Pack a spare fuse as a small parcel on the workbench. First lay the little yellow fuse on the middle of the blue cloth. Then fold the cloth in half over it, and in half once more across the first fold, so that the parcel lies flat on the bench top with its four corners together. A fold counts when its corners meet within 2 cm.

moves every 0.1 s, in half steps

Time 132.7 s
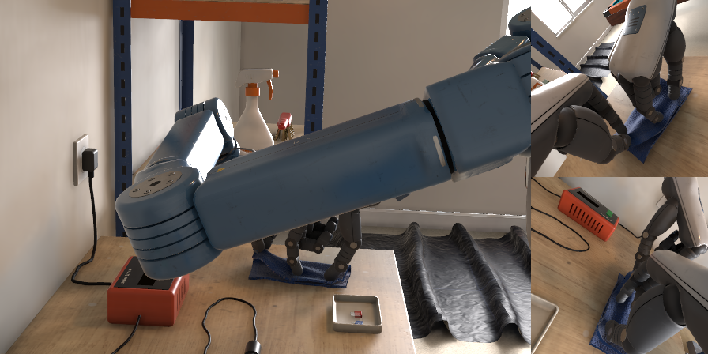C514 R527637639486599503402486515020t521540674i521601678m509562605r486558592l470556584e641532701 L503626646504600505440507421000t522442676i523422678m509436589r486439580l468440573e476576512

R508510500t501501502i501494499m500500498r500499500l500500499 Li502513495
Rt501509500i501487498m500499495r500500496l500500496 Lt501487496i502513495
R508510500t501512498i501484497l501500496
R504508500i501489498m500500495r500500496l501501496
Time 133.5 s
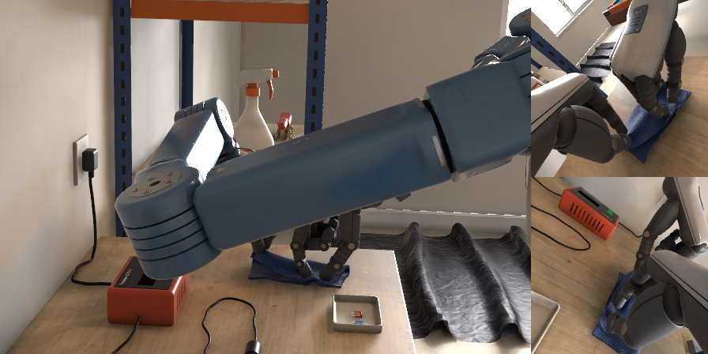C514 R528638638486599503402486515000t522553673i523587676m509561596r486558585l470557577e642532701 L502626646504600505440507421000t522442676i523422678m509436589r486439580l468440573e476576512

Rt499494502i499503501m500501497l500501497
R506500500t500494502i499502501r499502499l500500499
R506498500t500493502i499502501m500501502r500501502l500500502
R506494500m500500504r500500504l501499503 L502500504500504502500
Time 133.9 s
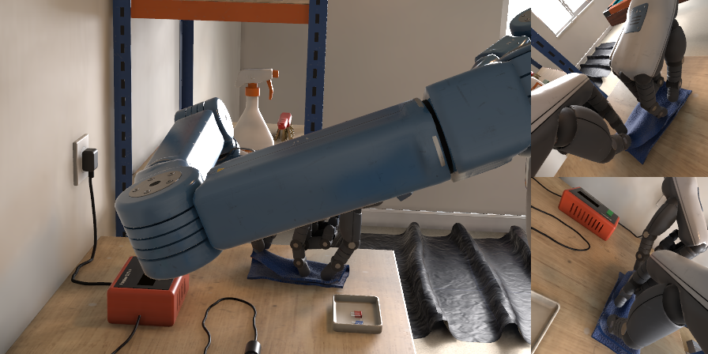C514 R528637638486599503402486515005t522550674i522592677m509562594r486559584l469558576e642532701 L503626646504600505439507421000t522442676i523422678m509436589r486439580l468440573e476576512

R508488498m500500505r500499504l501499504 L502502508498510502500
R512482499i500501500m500500505r500499504l501499503 L499504512496514502500
R514476501498502498500t500498501m500500504r500499503l500499503 L497506514496516504500
R514474505498502494500m500500503r500499503 L496508510496518504500
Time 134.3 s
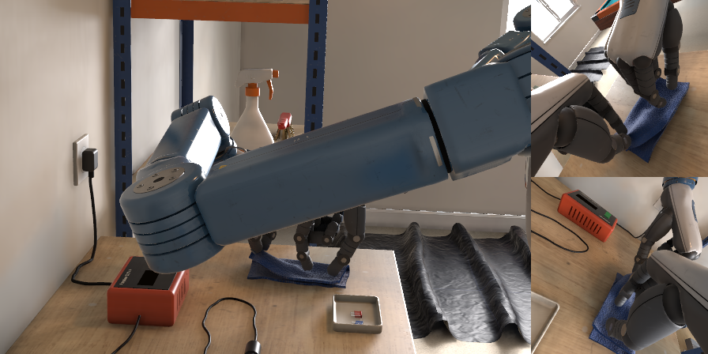C514 R530634639487599502402487516010t522546676i522593678m509562599r486558588l469556580e644530701 L502627649503600503431504428000t522442676i523422678m509436589r486439580l468440573e476576518

R514476509499502488500t500492501i500502500m500500503r500500503l500500502e494450496 L496510500496516504500
R512480510497504486500t500491501m500500503r500500503l500500502e488446492 L494512494498514504500
R510484510497504486500m500500503r500500503l500500502 L494514490498514504500
R510486508499504486500m500500503r500500503l501500502 L494516490498512504500
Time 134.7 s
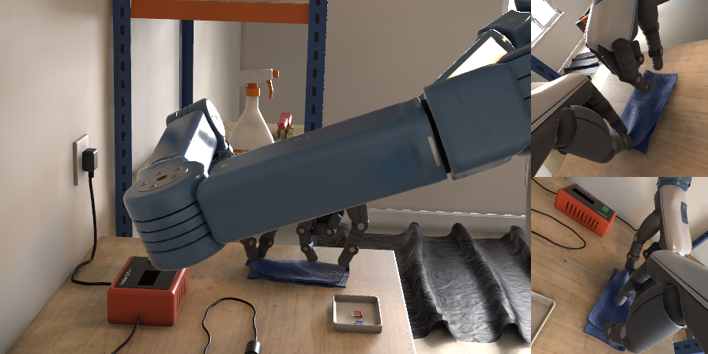C514 R533630641496600500402496519020t521537677i522596678m509561603r486558592l469556583e643520700 L500630648501600501423501436000t522442676i523422678m509436589r486439580l468440573e477577522

R508490508498502490500m500500503r500499502l501500502 L496514494498508502500
R506494504500502494500 L500512496
Rl500499501 L502508498
R504496500 L502504498
